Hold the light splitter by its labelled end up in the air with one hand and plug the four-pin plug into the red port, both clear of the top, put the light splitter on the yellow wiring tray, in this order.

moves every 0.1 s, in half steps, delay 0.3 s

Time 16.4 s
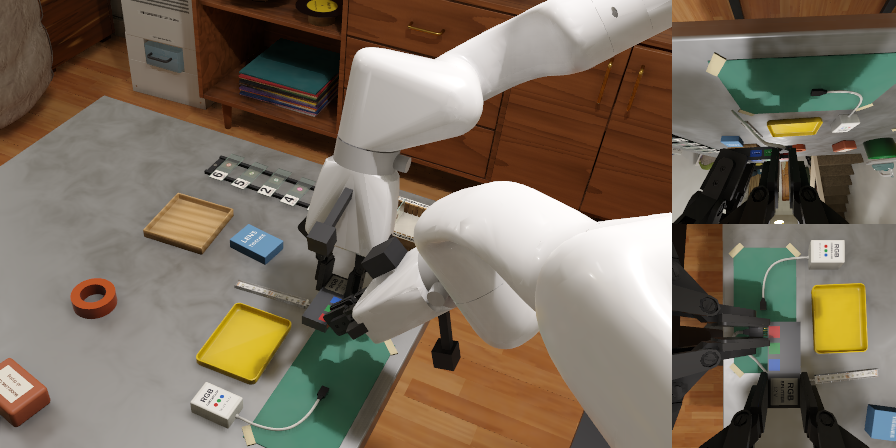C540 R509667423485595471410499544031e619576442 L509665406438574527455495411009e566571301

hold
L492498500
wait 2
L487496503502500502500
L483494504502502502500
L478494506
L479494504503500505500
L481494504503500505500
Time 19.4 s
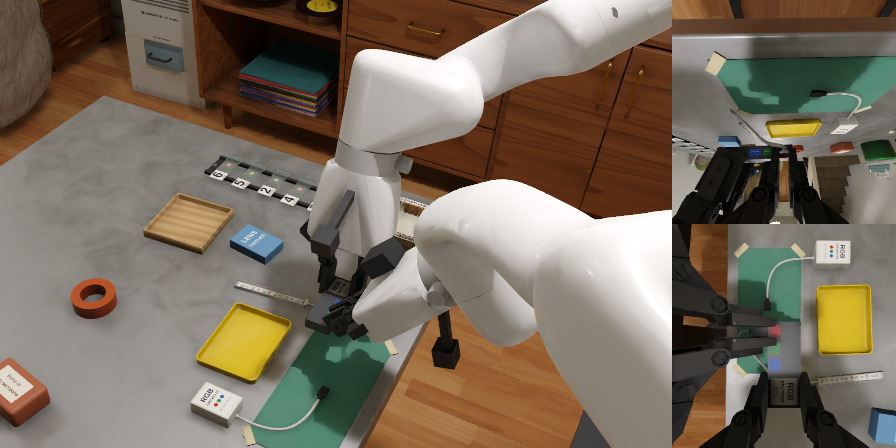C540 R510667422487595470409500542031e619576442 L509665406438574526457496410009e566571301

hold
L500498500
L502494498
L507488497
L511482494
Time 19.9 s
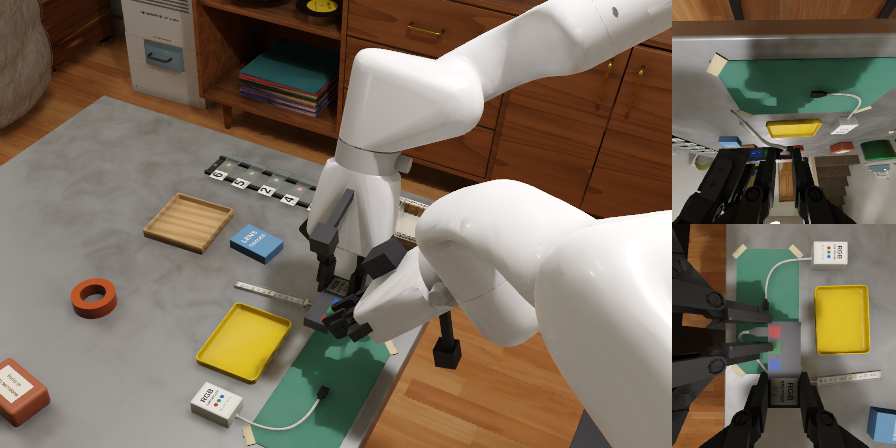C540 R509667422486594470410500543031e619576442 L510665406438574526457496410017e566571301

L517476487498502500504
L521470478
R498500500 L526464467500500500509
R494502499 L530460455
R486504499 L531462450500500500509
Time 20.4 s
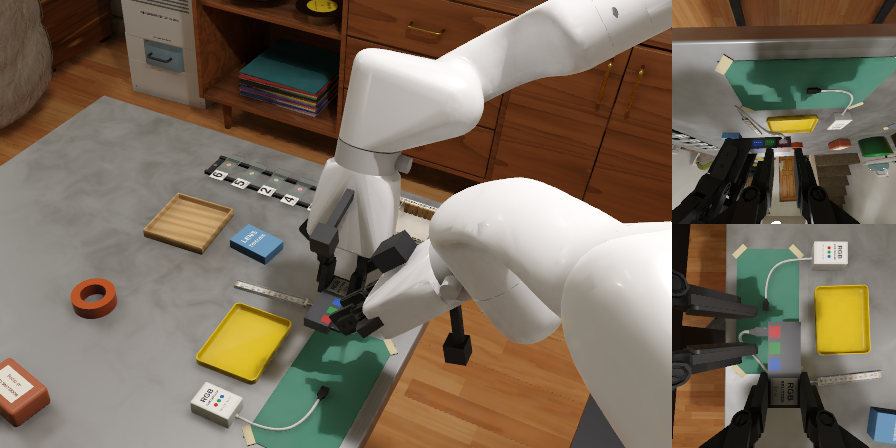C540 R509667422486594470410500543031e619576442 L513660403438574526457495410021e569572295

R478508499 L530466449
R467510499 L524472456498498500503
R460514497500498500500 L517480471
R451514498e455522488 L507492485
R451516498 L503496495
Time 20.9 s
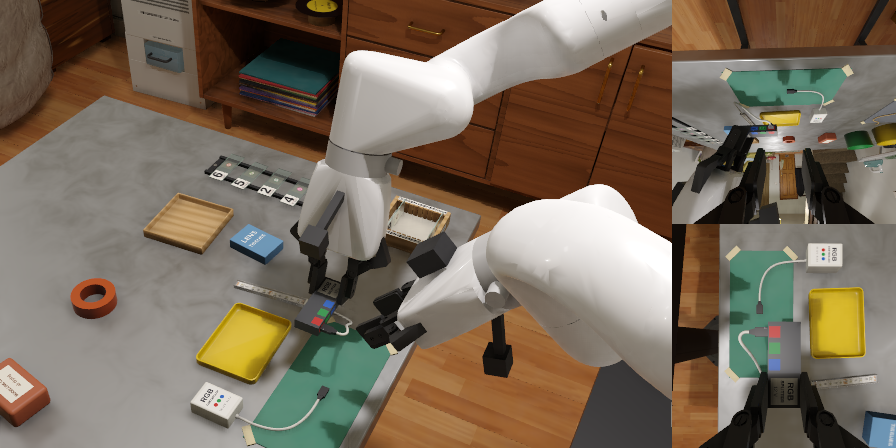C540 R506668422486594470410500543031e616577442 L520651392438574527456496410040e575575279

R451518498
R449516497502500500500
R449516497502498500500
R453514498
R457512501
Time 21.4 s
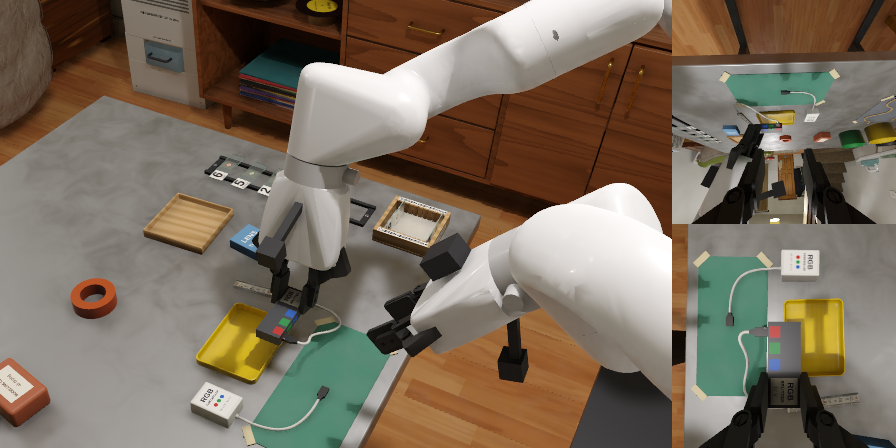C540 R493672421486595470409500542031e605583440 L522649389438574526457495410040e576578273

R465512501
R474510498
R481504502
R491502502
R496500501
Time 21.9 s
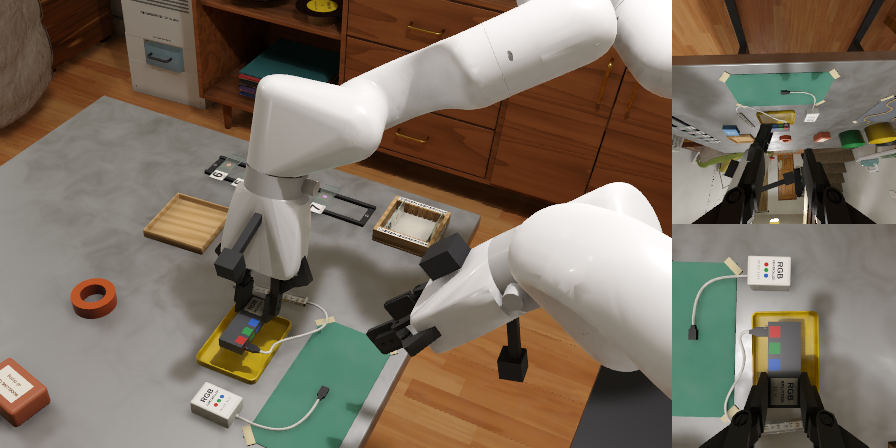C540 R482676420487595471409500541031e594592439 L522649389438574525457495410040e576578273

hold
hold
hold
R502504500
R500508500
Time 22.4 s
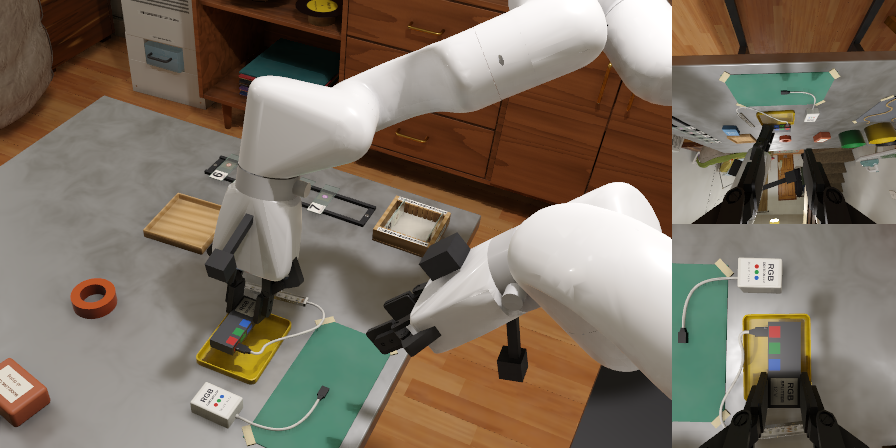C540 R481676421486595471409500541031e592593439 L522649389438574525457495410040e576578273

R500514500
R500518498500498500500
R502518500
R500516500
R500512500
R500510498
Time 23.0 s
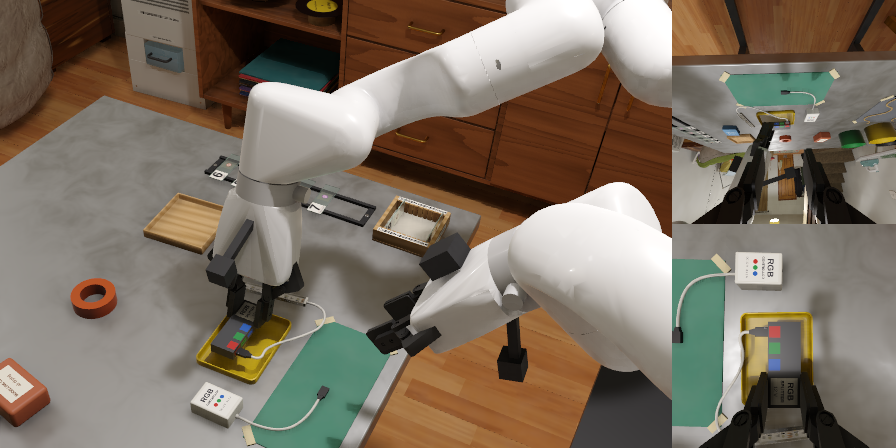C540 R481679421487595471409500540031e592594439 L522649389438574525457495410040e576578273

R500508498
R500506500
R500504500
hold
hold
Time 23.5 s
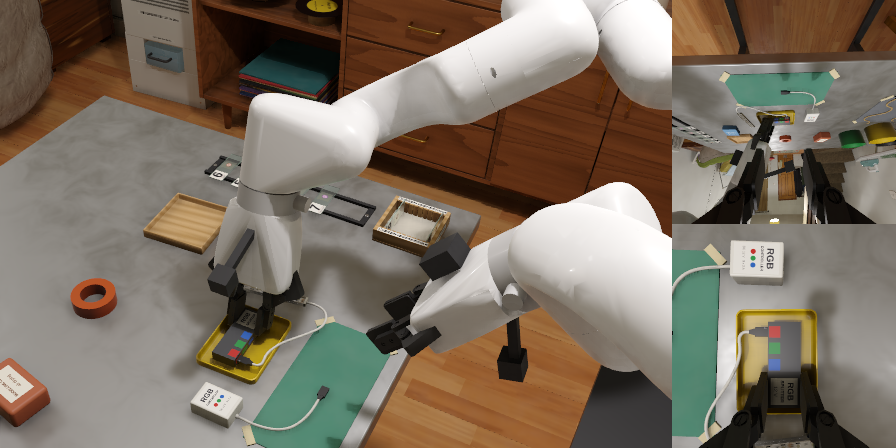C540 R481682421487595471408499540031e591594439 L522649389438574525457495410040e576578273

R500502500500500498510
R500502500500500498509
hold
R500500500
R500498500
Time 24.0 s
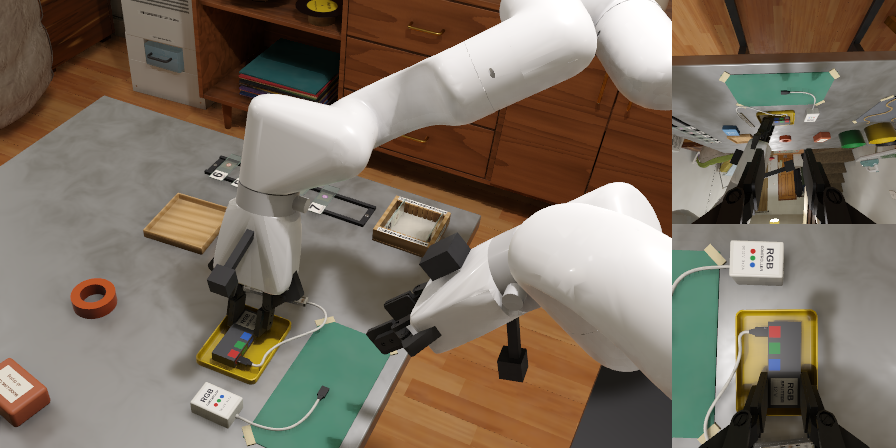C540 R481682421487595470408500540035e591595439 L522649389438574525457495410040e576578273

R500494500
R500486500
R500476500
R500464502500500502504
R501452506
R504440511500500500508
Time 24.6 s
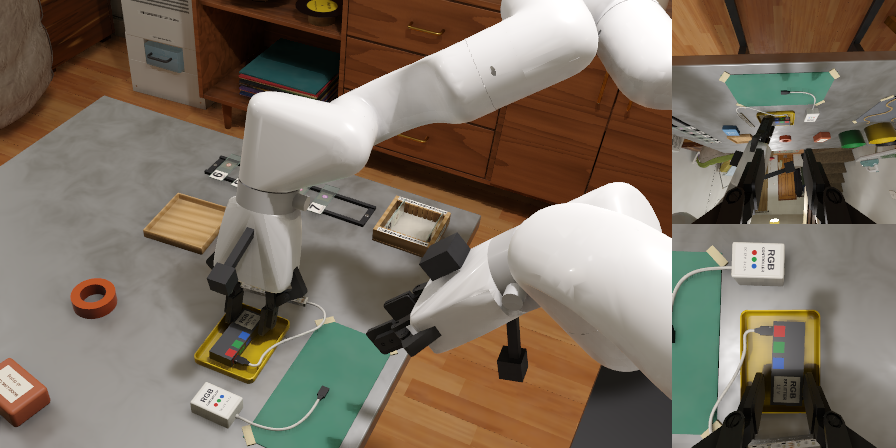C540 R481680421487595471408500540040e592594439 L522649389438574525457495410040e576578273

R505430513
R507428514500500500507
R507432514
R506448511
R502466509500500498500
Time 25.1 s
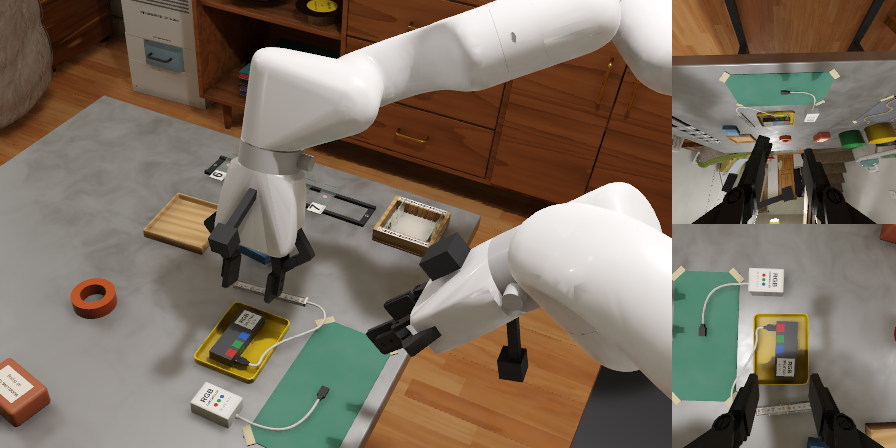C540 R482664423486595471408499540058e596590441 L522649389438574525457495410040e576578273

R503482505
hold
hold
hold
hold
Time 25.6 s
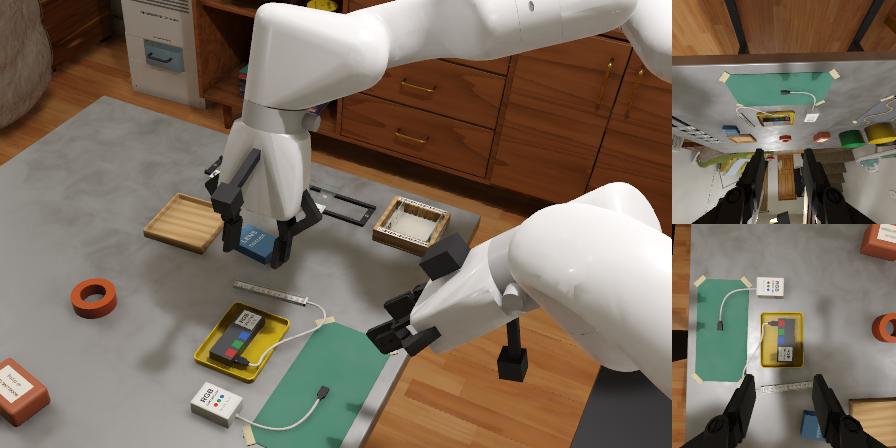C540 R483656425487595471408500540058e598588442 L522649389438574525457495410040e576578273

hold
hold
hold
hold
hold
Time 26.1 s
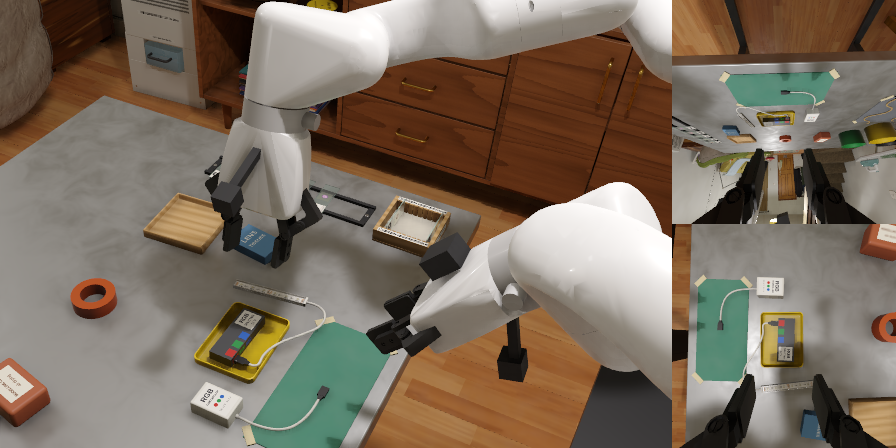C540 R483656425487595471408500540058e597588442 L522649389438574525457495410040e576578273

hold
hold
hold
hold
hold
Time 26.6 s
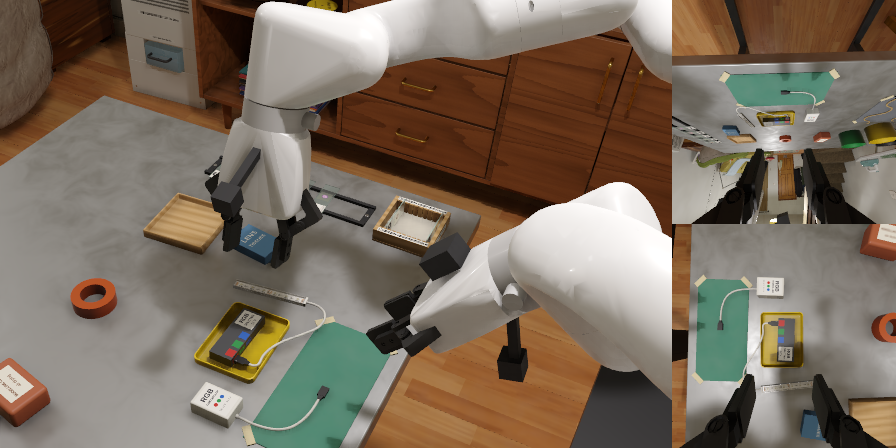C540 R483656425487595471408500540058e597588442 L522649389438574525457495410040e576578273

done
